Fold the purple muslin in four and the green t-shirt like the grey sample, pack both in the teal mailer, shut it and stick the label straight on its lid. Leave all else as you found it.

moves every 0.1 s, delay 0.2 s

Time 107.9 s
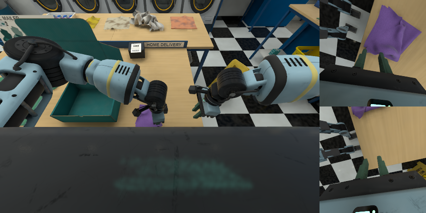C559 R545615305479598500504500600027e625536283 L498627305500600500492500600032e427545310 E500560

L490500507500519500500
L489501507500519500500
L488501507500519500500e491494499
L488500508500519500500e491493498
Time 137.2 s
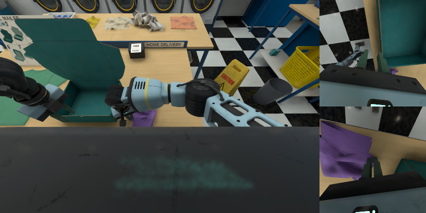C559 R463640313504600501408504461006e535569299 L410600298500600500538500593027e356538243 E500560

R500503500500500500497
hold
R499502499500500500507
hold
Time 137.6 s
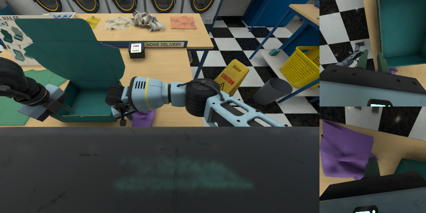C559 R463640313504600501408504461000e535569299 L410600298500600500538500593027e356538243 E500560

hold
hold
R501503500500500501495
hold
R500502500
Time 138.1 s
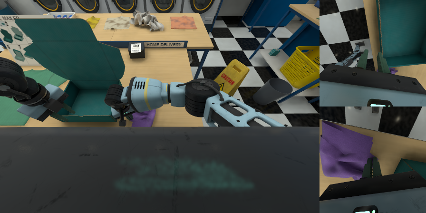C559 R463640313504600501408504461000e535569299 L410600298500600500538500593027e356538243 E500560

hold
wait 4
R500497500500498501510
R500491500500496501513
R500488501499496502500
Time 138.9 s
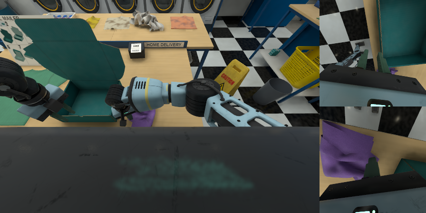C559 R463640313503600501408503460000e536569299 L410600298500600500538500593027e356538243 E500560

R500489501499495502505
R500494502499491501500
R500496502500487501504
R500498503500484501500
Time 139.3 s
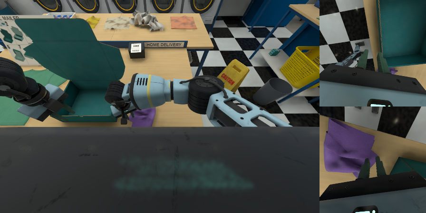C559 R463635313501600500412501453018e537567300 L410600298500600500538500593027e356538243 E500560

R501498504500483500504
R501499505500483500500
R500499505500482500504
R500500505500483500500
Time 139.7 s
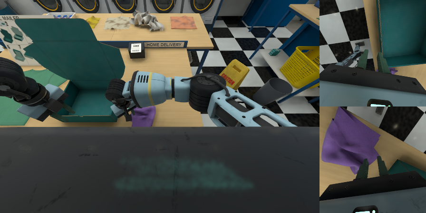C559 R464634314500600500423500436026e538566301 L410600298500600500538500593027e356538243 E500560

R500499504500483500504
R501499503500482500500
R501500503501483500500
R500502502501488500500
